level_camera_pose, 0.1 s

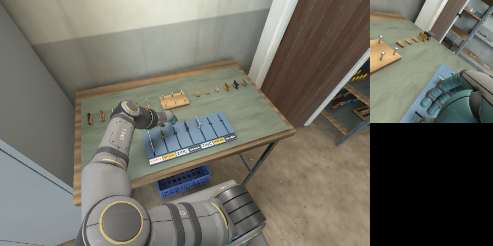R -69 551 424, 1 97 26, 92 -11 37, 14, tips 13 27 105, 20 53 105, 6 53 105. Base. Camera 623, 0 79 61, 100 0 0
R483638356501597526592489537014t500500500i500500500m500500500 B500500500

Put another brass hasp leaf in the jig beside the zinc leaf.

R495638367500596527593489536020t500497500i500503500m500503500
